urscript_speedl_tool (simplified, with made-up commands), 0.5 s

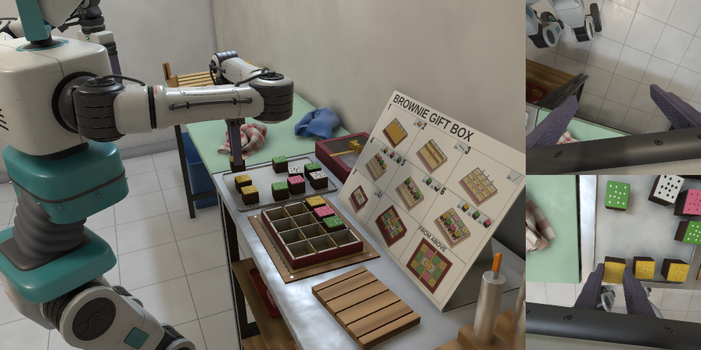R -114 547 1153, 0 100 0, 23 0 -97, 33. L -494 384 1351, 0 100 0, -72 0 69, 128. Base. Camera 620, -4 47 88, 100 8 0

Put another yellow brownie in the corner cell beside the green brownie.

right: speedl(in_tool([0.064, 0.155, -0.048, 0.00, 0.01, 0.56]), a=5)
right: rq_move(191)
left: speedl(in_tool([0.000, 0.000, 0.000, 0.00, 0.00, 0.00]), a=5)
left: rq_move(0)
set_base([0.000, 0.000, 0.000])
